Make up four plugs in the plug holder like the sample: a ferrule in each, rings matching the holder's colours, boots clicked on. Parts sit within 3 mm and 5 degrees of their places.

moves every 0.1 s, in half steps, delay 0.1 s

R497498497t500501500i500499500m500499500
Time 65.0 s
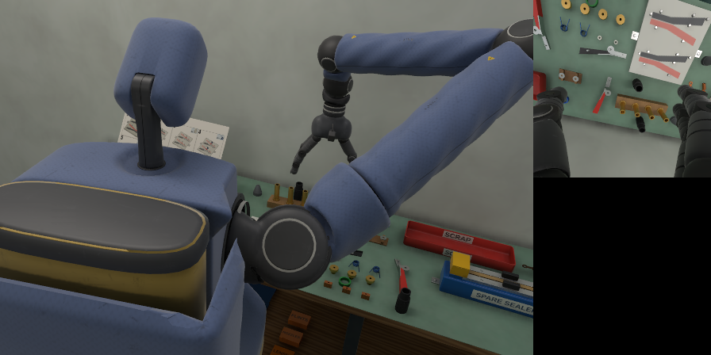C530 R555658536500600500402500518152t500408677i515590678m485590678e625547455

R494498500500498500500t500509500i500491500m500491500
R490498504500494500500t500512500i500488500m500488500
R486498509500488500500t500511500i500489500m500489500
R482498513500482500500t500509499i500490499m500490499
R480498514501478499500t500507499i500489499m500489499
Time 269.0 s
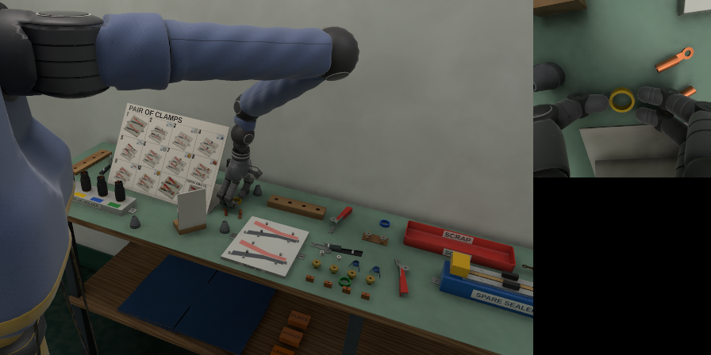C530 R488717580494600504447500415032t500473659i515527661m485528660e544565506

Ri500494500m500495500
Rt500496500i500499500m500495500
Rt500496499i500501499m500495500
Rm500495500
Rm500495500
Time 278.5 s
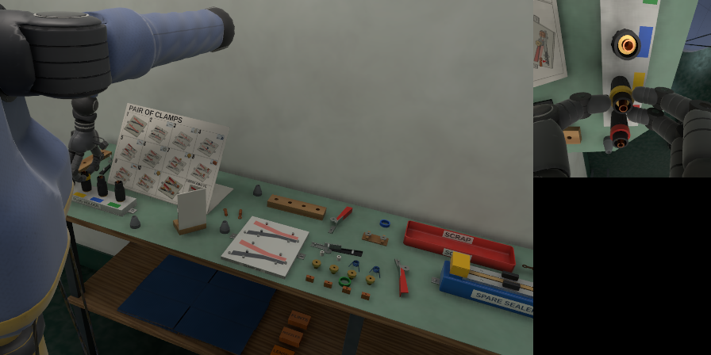C530 R359698577486599497464492407023t500474659i515522660m485518661e469569570

Rt500496500i500505499m500504499
Rt500498500i500503500m500507500
Rt500501500i500501500m500507499
Rm500505500
hold
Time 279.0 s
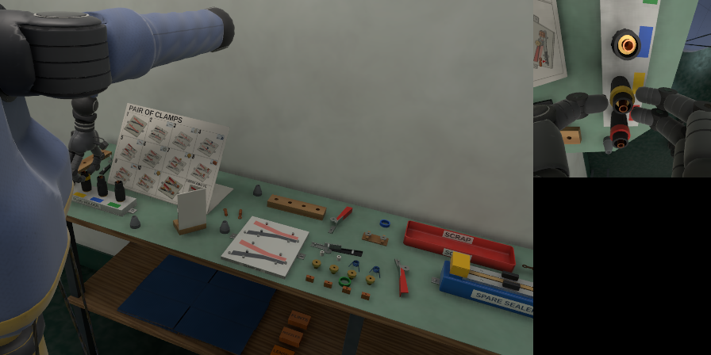C530 R359698577486599497464492407032t500471659i515526660m485524661e469569570

hold
hold
R499476499t500495500i500505501m500505500e501480501
R500450497e506470500
R504428496i500505500e518460496
R514418491e528452491
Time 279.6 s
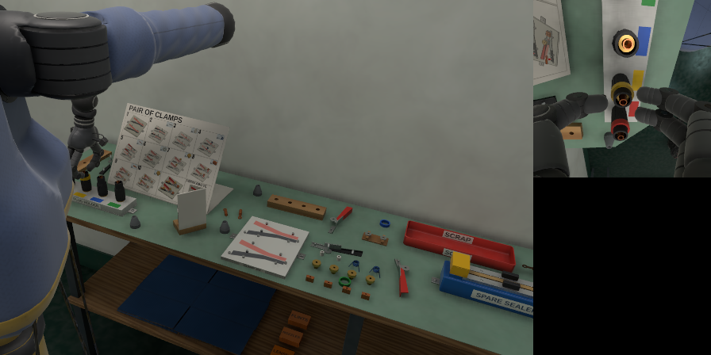C530 R359693577486599497464492407037t500469659i515529660m485529661e470565570

R534420488499500499500
R554432485499502499500
R582444480499504499500
R604458474499504499500
R617472469499504499500e608482436
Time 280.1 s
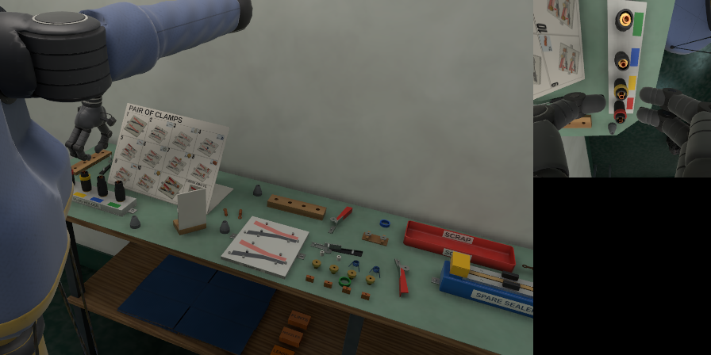C530 R372675574486599497462492408041t500467659i515531660m485531661e484554564

R624484468500506497500e611488427
R624494468500506497500e610494420
R624502468499506496500
R624504471499508496500
R624504474500508497500
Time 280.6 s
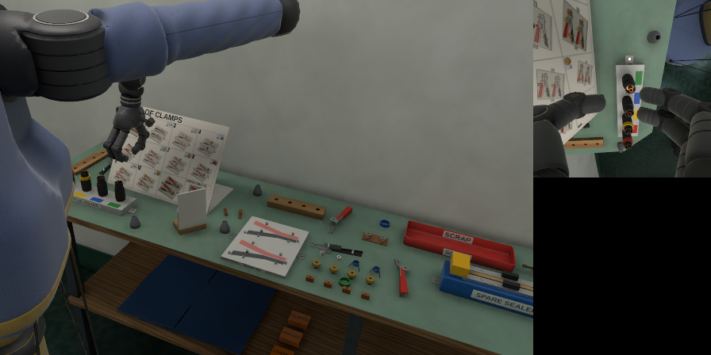C530 R405671567488599498458493410041t500467659i515531660m485531661e514551544

R626504475500508497500e593506395
R626504478500508497500e583504393
R627504479499508496500e583510388
R627504482500510494500e574512388
R627506485501510496500e564512386
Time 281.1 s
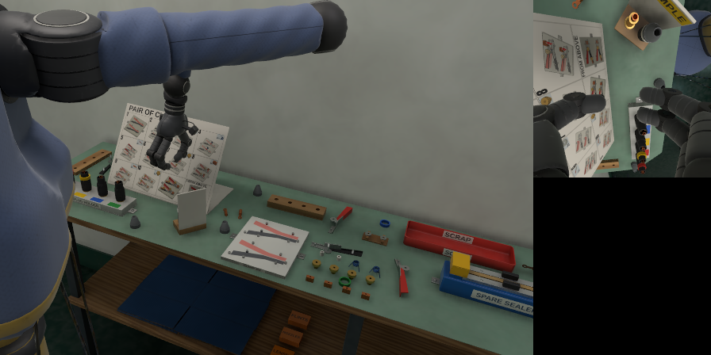C530 R440673561489599499451493413041t500467659i515531660m485531661e539553514

R629506486501508496500
R627504488499508496500
R627504491499510496500
R627504493501510496500
R626504495501510496500
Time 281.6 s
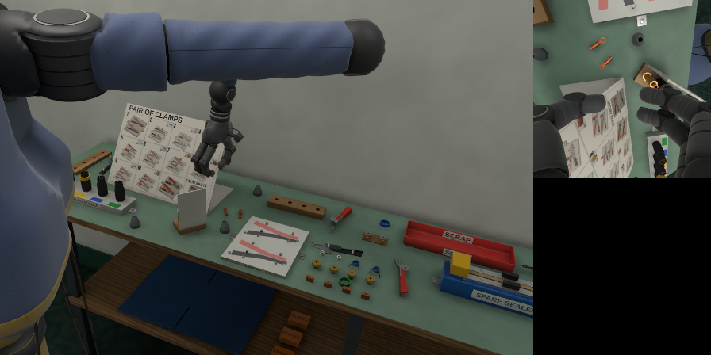C530 R475675558491600499443494418041t500467659i515531660m485531661e554557485

R627502496500510494500
R627502496500510494500
R626502498501510496500e511512438
R629504498501510496500e508516443
R629504498500508494500e505514455
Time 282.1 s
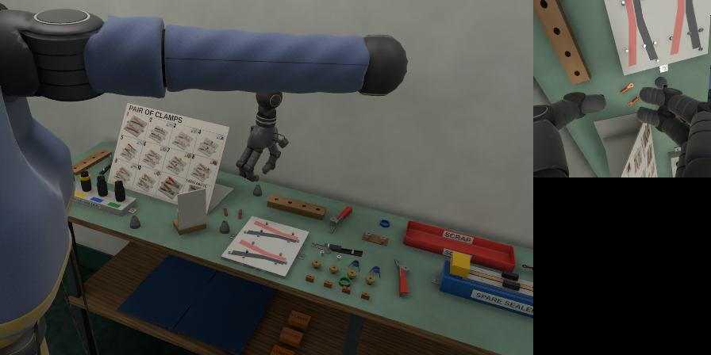C530 R510677557494600500436496423041t500467659i515531660m485531661e559560464

R629502498500508494500
R629502498500510494500
R627504499501510496500
R629504498501508496500
R627502499501508493500
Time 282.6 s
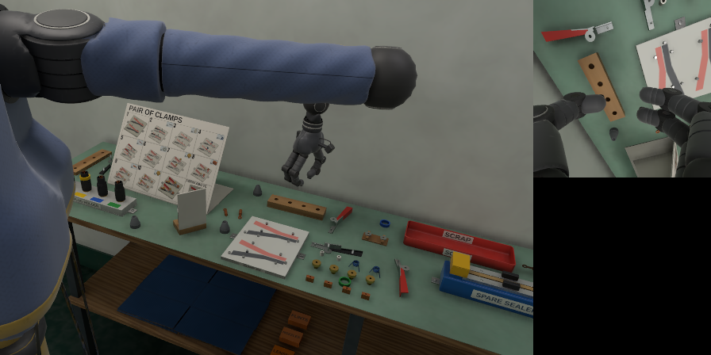C530 R546679557495600500429497429041t500467659i515531660m485531661e561562454

R629504498500508494500e497500509
R627504499500506494500e497502520
R626508500500506494500e495500531
R624516499500506494500
R624526499501506496500
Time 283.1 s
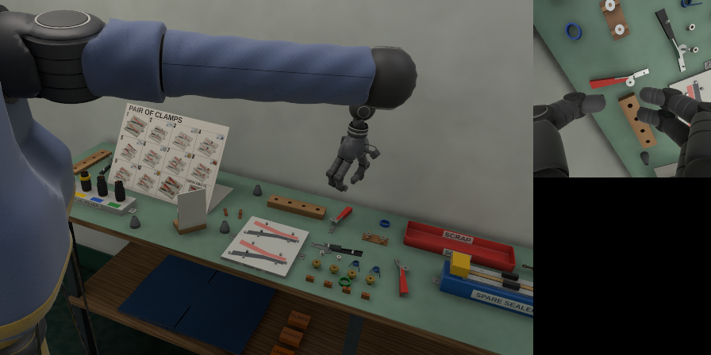C530 R581682557498600500425498434041t500467659i515531660m485531661e561562455

R619536499501506496500
R603546501
R582558502500502494500
R554564502
R530562501
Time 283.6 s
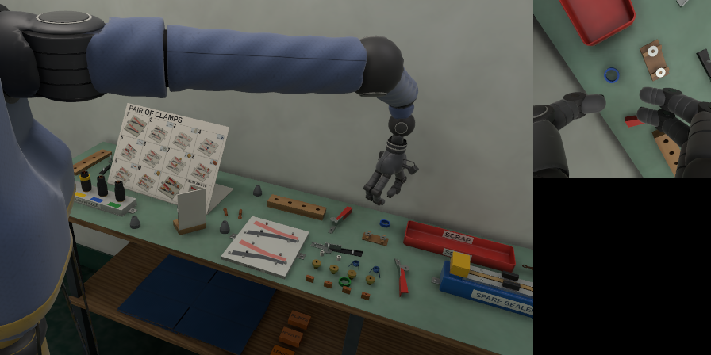C530 R611694557498600499422498437041t500467659i515531660m485531661e558561472

R511552500
R500538500503500497500
R497518500
hold
hold
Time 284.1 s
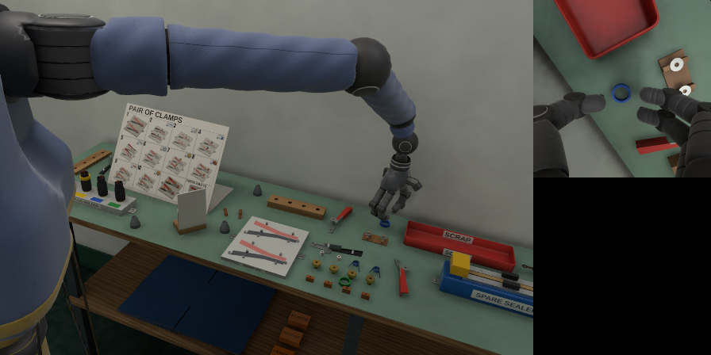C530 R615707557500600500422500437041t500467659i515531660m485531661e555564480

hold
hold
hold
R496494499
hold
hold
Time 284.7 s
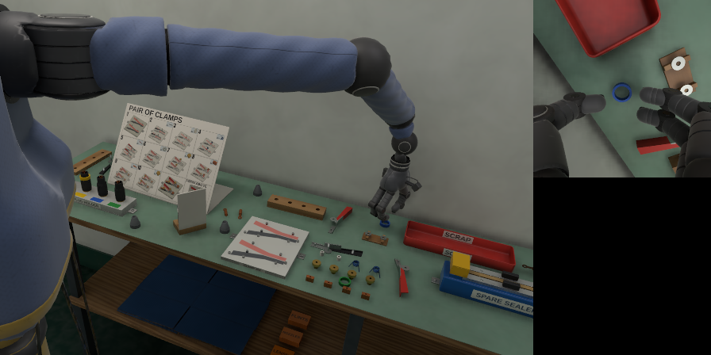C530 R615707557500600500422500437041t500467659i515531660m485531661e555564480

R497494497
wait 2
R496510499
R494524500
R496532501
R496534501
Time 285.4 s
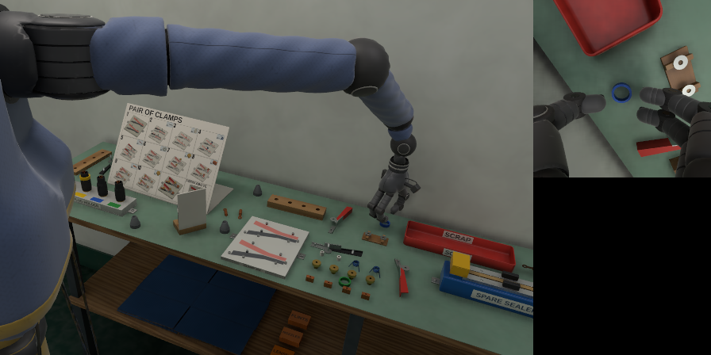C530 R615710558500600500422500437041t500467659i515531660m485531661e555565482

R497528497
R497518497
R499506496
hold
hold
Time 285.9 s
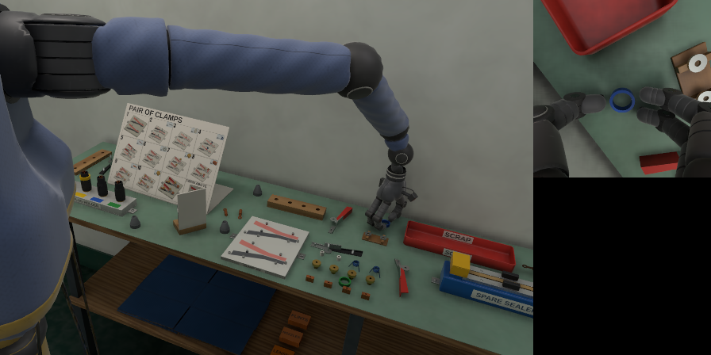C530 R614718558500600500422500438041t500467659i515531660m485531661e553568486

hold
R497496497t500507500i500496500m500495499
Rt500508500i500495500
Rm500495500
Ri500495500m500495500
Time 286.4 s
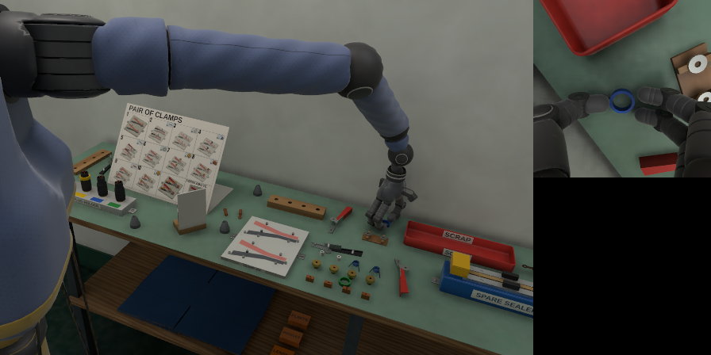C530 R614718558500600500422500437031t500474659i515528660m485527660e553568486

Ri500495500m500495500
Rt500501500i500495500m500495500
Rt500502500i500495500m500495500
Rt500498500i500495500m500501500
Rt500499499i500499500m500499499
Rt500502498i500499499m500498499
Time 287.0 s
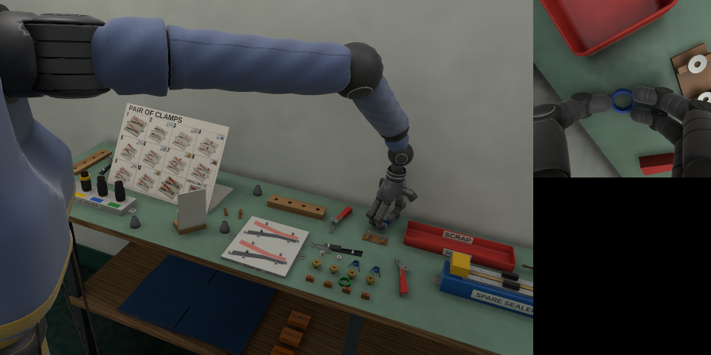C530 R614717558500600500422500437024t500475659i515521660m485522661e553568486

R497494497i500500499
R497484497
R497472497t500502500
R497466497i500499500
R496468499
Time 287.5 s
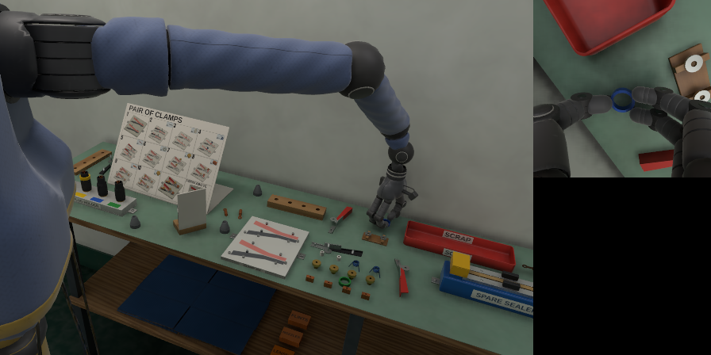C530 R615715558500600500422500437023t500476658i515521660m485521660e554567484

R497478497i500498500m500498500
hold
Rm500498499
Rt500502499i500497499m500498499
R497492497
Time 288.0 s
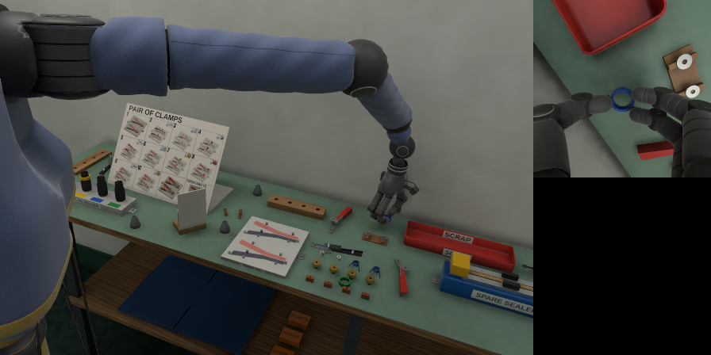C530 R614711558500600500422500437023t500476658i515521660m485521660e554566482

R491474497
R482456496
R459442493
R433438493500498500500
R407444492499496501500t500503499m500497499
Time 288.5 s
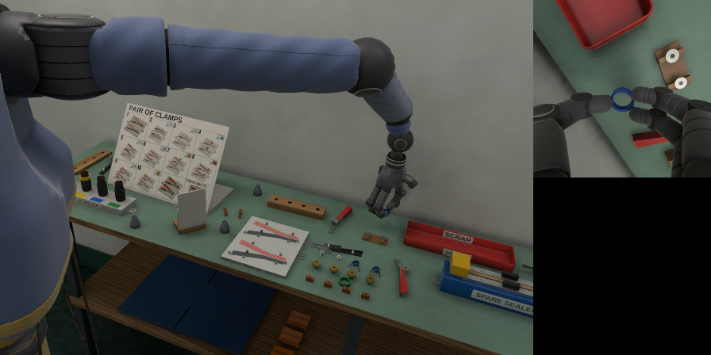C530 R610704558500600500422501437023t500476659i515521660m485521660e557563475

R385452494497496503500
R373462495497494503500
R370470492499494504500
R366478491499494504500
R368480491497492503500
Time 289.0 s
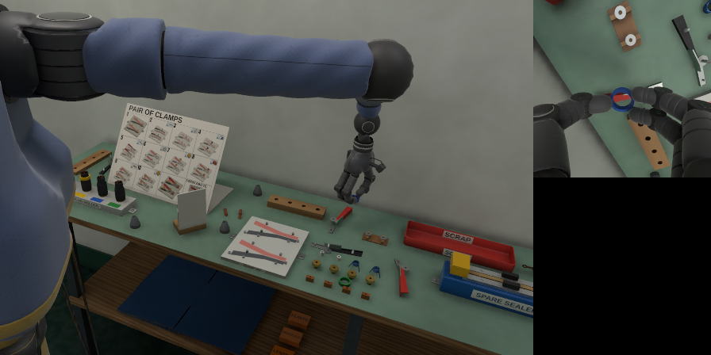C530 R581692556501600500425500434022t500475659i515521660m485520660e560560458

R364482493497490503500
R366482494499492504500
R364482493499492504500
R367482493499492504500
R366482494497490503500
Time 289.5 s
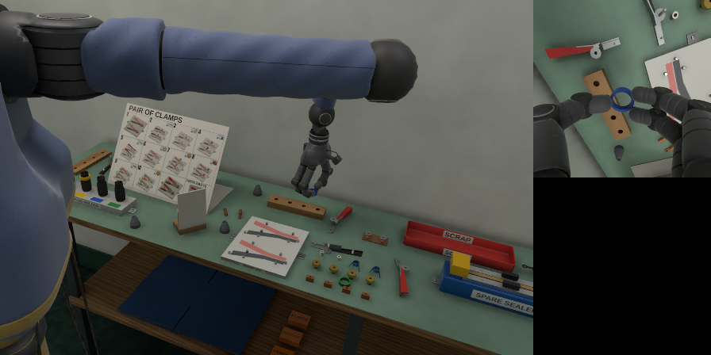C530 R546687555500600499430500428022t500475659i515521660m485520660e561559455

R366482497497490503500
R367482498496490504500
R367482498497490506500
R368482502499490504500
R370482504497490503500
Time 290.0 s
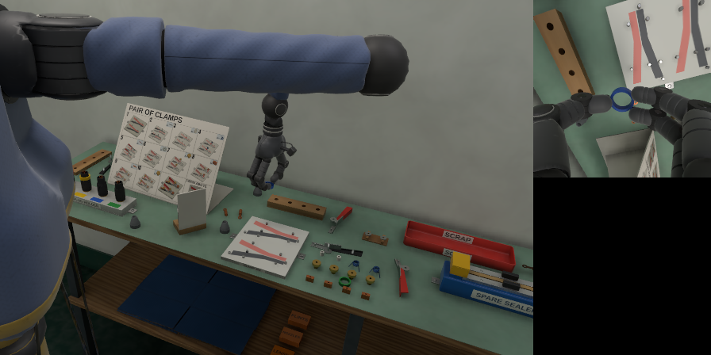C530 R511682554499600498437498422022t500475659i515521660m485520660e559559466

R367480507497490503500
R367480507497490503500
R370480509499490501500
R371480511499490501500e461484605
R369480514497490503500e453476611
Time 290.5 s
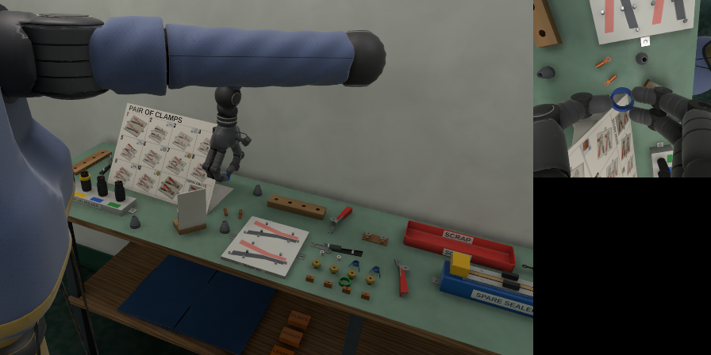C530 R476678556498600497445496417022t500475659i515521660m485520660e553562488

R356478515497490503500e440482623
R362480518497490500500e434494618
R370480518499490501500e432496609
R371478519499490501500e424496605
R370480518499492501500e417498604
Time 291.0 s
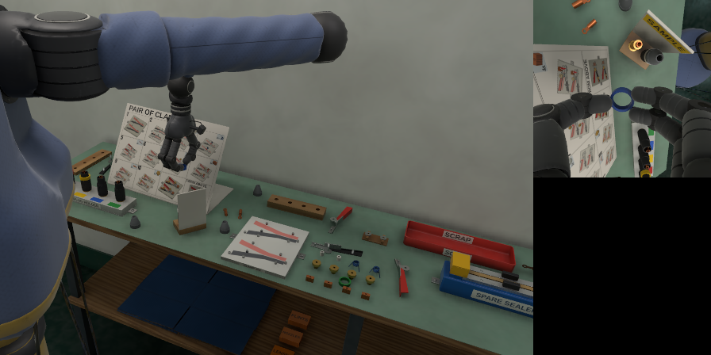C530 R442673561498600495452494412022t500475659i515521660m485520660e536558520

R370482518499492501500e412498601
R369486519499492501500e407498597
R371490519499492501500e404502588
R370498518500494503500e399500583
R374508519500494503500i500497498
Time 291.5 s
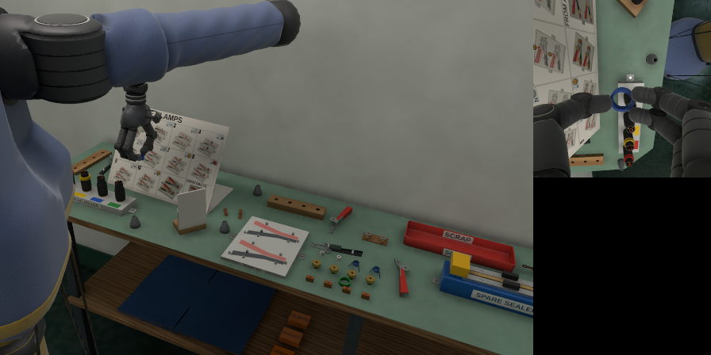C530 R407670566498600493459493409022t500475659i515521660m485520660e509557548

R383522516
R404540512500496500500e400472559
R428548510501496501500e417462544
R453554507e449502526
R476560502
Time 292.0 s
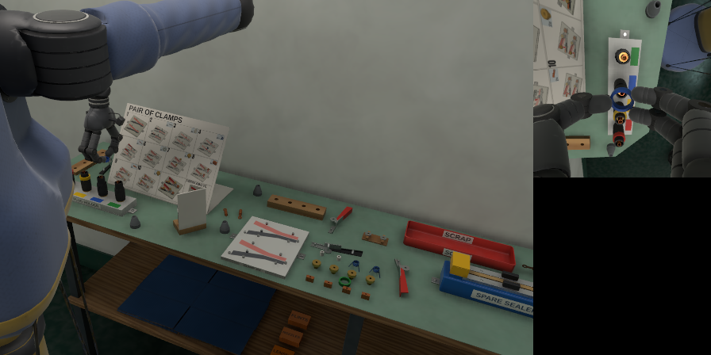C530 R379678571498600492463492407022t500475659i515521660m485520660e480553566

R494552500
R499538499
R499516499
R497504497t500503499m500498499
Ri500498499
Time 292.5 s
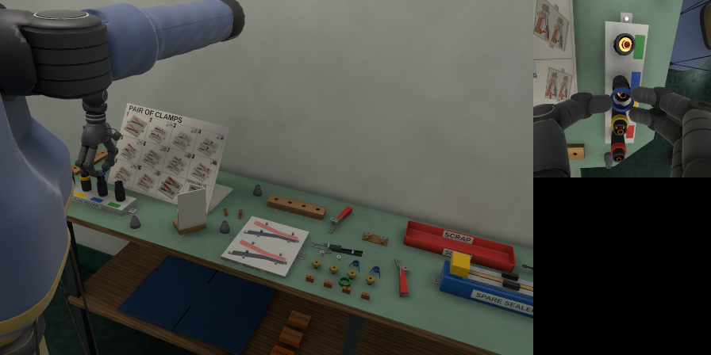C530 R375690571497600492463492407022t500475659i515521660m485520660e476561568

hold
hold
hold
R500498497
R501498496
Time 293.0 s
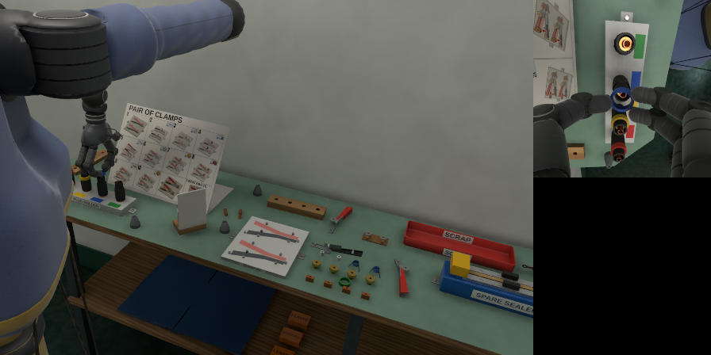C530 R375690571497600493464492407022t500475659i515521660m485520660e476561568

hold
hold
hold
R497504497504500499500
R497508497508500497500
R499508496507500499500
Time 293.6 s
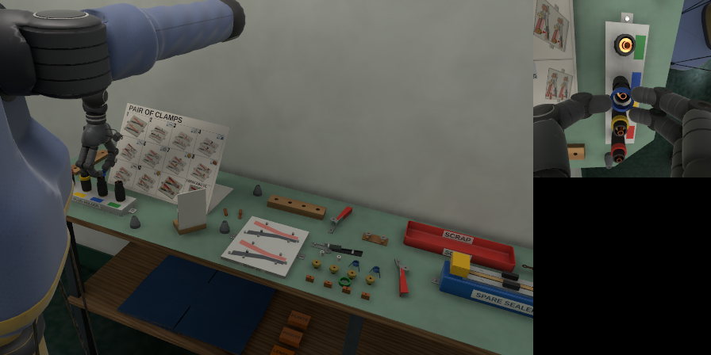C530 R376691571497600494463493407022t500475659i515521660m485520660e476561568

R499504496
R499502496
R499500496
R499502496501500499500
R497502497504500499500
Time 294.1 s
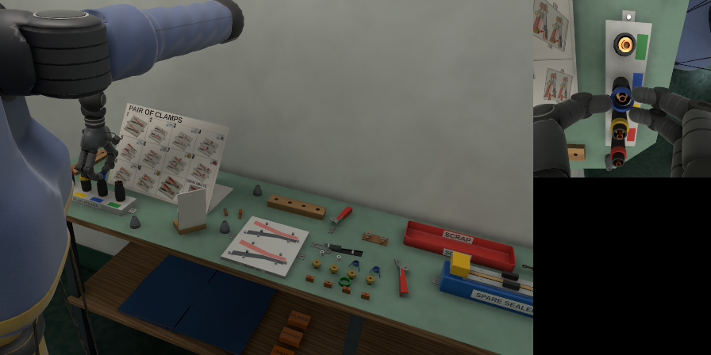C530 R376692571498600497463496407022t500475659i515521660m485520660e476562568

R497502497510500496500
R499502496514500494500
R499500496510500496500
R497498497504500499500
hold
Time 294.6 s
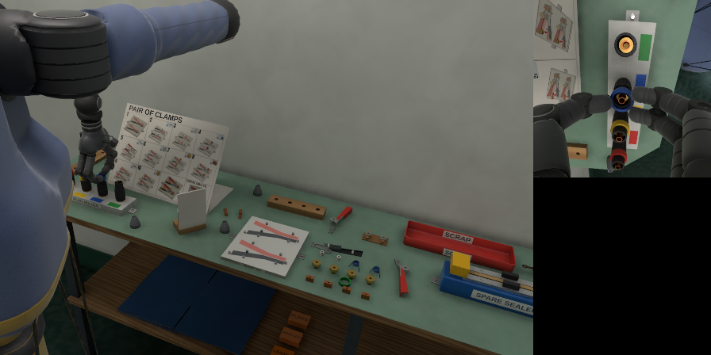C530 R376694571501600504464504407022t500475659i515521660m485520660e473562569

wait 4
R497498497
hold
hold
hold
R499506496508500500500
R497516494516500498500e494512503
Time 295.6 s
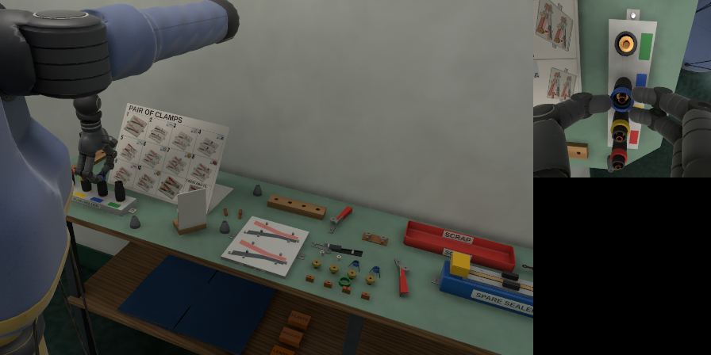C530 R375694571501600505463505407022t500475659i515521660m485520660e472563569

R497520494e492514503
R499516496504500499500e499510501
hold
hold
hold
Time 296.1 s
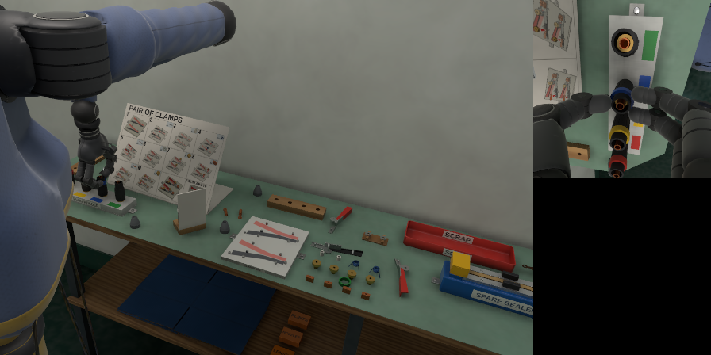C530 R375698570501599512463511408022t500475659i515521660m485520660e470565570

Rt500502499i500499500
Rt500501500m500499500
Rt500499500i500501500m500501500
Rt500498500i500502500m500502500
Rt500496500i500504500m500504500
Rt500496500i500504500m500504500
R499498499t500498500i500504500m500504500
Rm500503500
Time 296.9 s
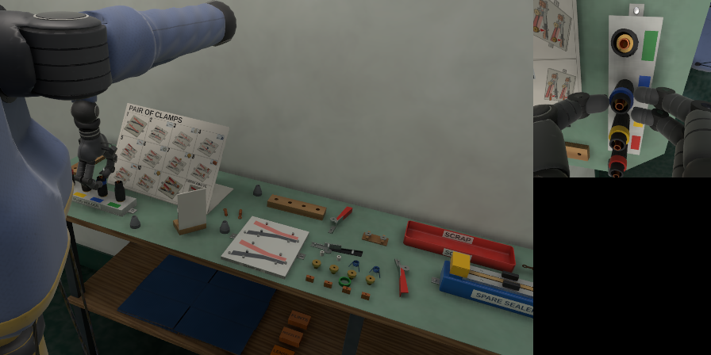C530 R375698570501599512463511408030t500471659i515524660m485524660e470565570

Rt500501499
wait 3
R497474497t500492500i500508500m500508500
R499450496t500489506i500517512m500517512
R506428494t500484515i500514514m500514514
R517418489t500487516i500508512
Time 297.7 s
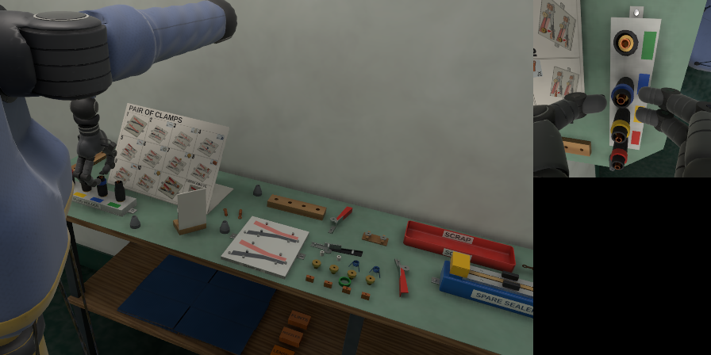C530 R375693570501599512463512408044t500466660i515533663m485533663e471562570

R535418479t500492510i500505507m500505507e552444478
R558426467499500501500e570448466
R580440456497500500500i500503502m500503502
R600456444496500499500
R611462441497500500500
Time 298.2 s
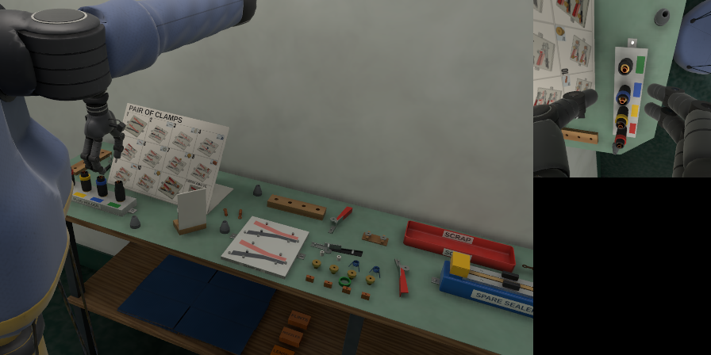C530 R388674564501599512463511408070t500453676i515545677m485545677e487549562

R615478437494500500500e628494410
R611486438e624500403
R610490440496500499500e619510393
R606496441494500500500e615514383
R603498444494500500500
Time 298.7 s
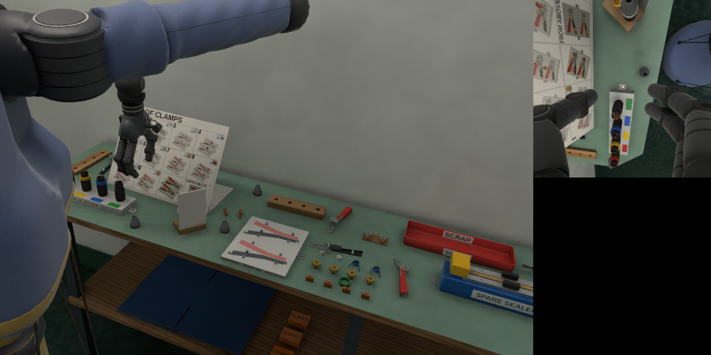C530 R419668548500600509464508407069t500453675i515545677m485545677e520547538

R600496447496500499500
R594496447496500499500
R592496450496502499500
R589498453496500499500
R587498451496500499500
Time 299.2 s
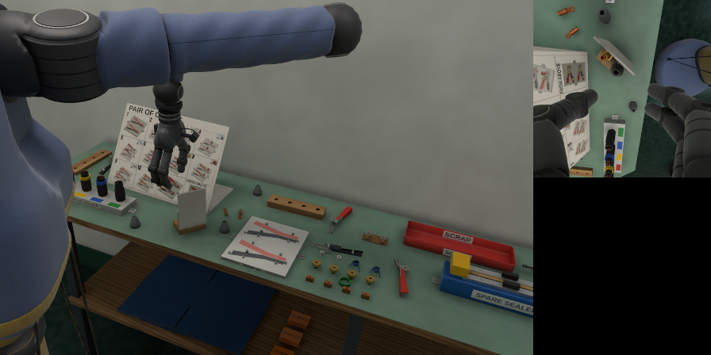C530 R446668534499600505463504407069t500453675i515545677m485545677e546553504

R589498450496500501500
R589498450496500501500
R590496451496500499500
R586496453e523536354
R585498454496500499500e516542356
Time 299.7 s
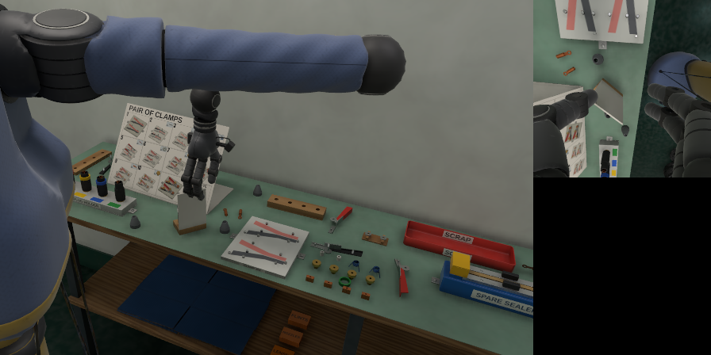C530 R471668522498600501464500407069t500453675i515545677m485545677e559560463

R586498453e506526363
R592496450496502499500e502502364
R600496447496500499500e495488369
R608496444496500499500e489484366
R613496440496500499500e482484373
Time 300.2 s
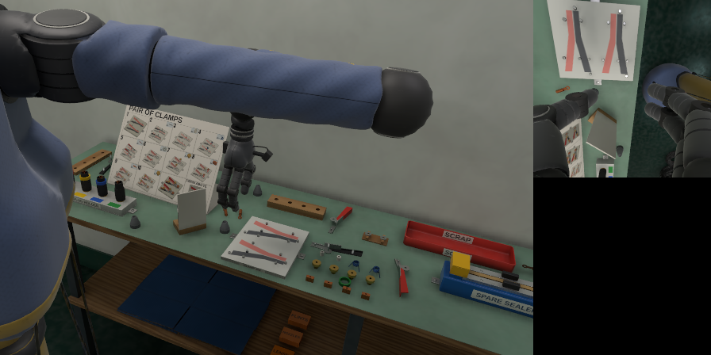C530 R496667509497600498464497407069t500453675i515545677m485545677e561565426

R617496438496500499500e478482383
R616498440496500499500
R614502441496500499500
R616506440e475488420
R616516440497500500500e475494431
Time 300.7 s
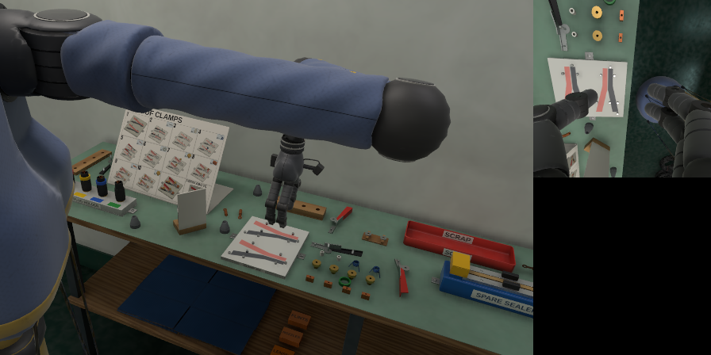C530 R527667492496600494464493407069t500453675i515545677m485545677e555560396

R611528441496502499500e480502449
R601542448e488500472
R590558454497500497500
R572570464e504478507
R554580474e510478521
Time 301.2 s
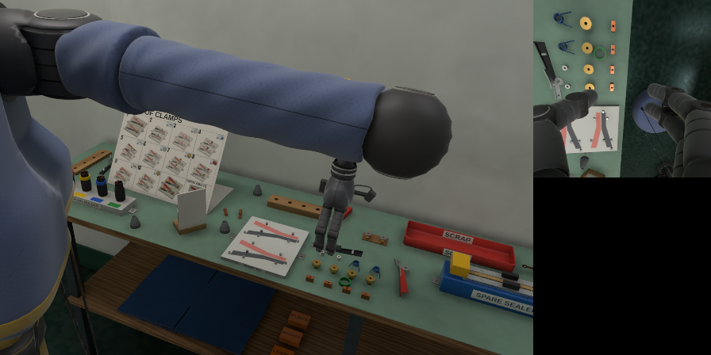C530 R557677477495599491463490408069t500453675i515545677m485545677e550559383

R535584484e516474541
R518582493e519480549
R504566499e514500537
R499548501e510514530
R497524500e506512520
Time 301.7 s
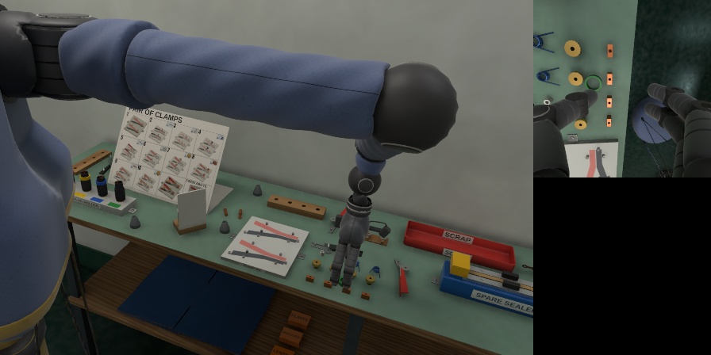C530 R566698472496599490464489408069t500453675i515545677m485545677e553553391

Re503506508
R496498501
hold
hold
hold
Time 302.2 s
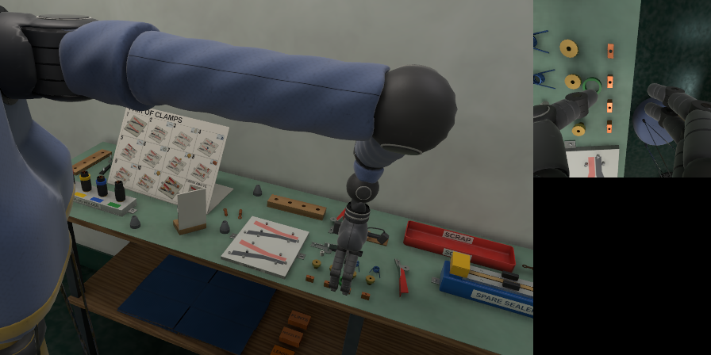C530 R566702473496599491463490407069t500453675i515545677m485545677e554554392

hold
R499498504
hold
R497496503
hold
hold
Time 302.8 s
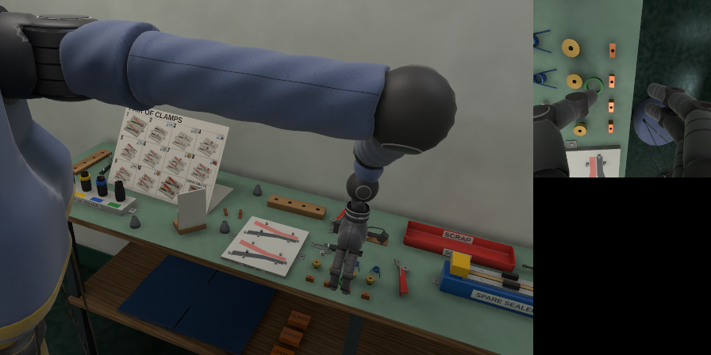C530 R566702473496599491463490407069t500453675i515545677m485545677e554554392

R497514500501500499500
R497528500504500499500
R497536500504500499500
R497538500504500499500
R497530500e503524511
